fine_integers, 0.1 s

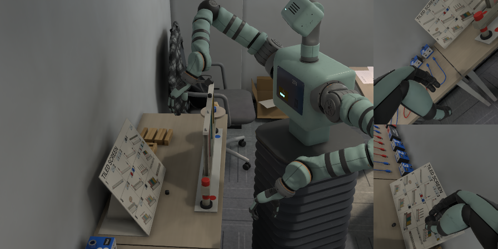R 474 -131 363, 0 0 -100, 100 8 0, 11, tips 12 31 105, 18 56 107, 4 54 108. L 361 356 202, 0 0 -100, -92 38 0, 41, tips 13 -13 105, 18 -66 106, 4 -66 105. Base. Camera 915 1296 1146, -27 -83 -49, -94 33 -4
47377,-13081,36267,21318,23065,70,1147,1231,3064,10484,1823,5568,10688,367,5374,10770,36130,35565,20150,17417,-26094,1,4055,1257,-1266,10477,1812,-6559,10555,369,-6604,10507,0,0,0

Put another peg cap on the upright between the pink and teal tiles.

46404,-10712,37876,20844,23532,80,0,1236,3727,10273,1825,5264,10598,341,5044,10591,36119,35598,20146,17421,-26107,-2,4034,1257,-1234,10465,1814,-6616,10554,369,-6662,10527,-2,4,0
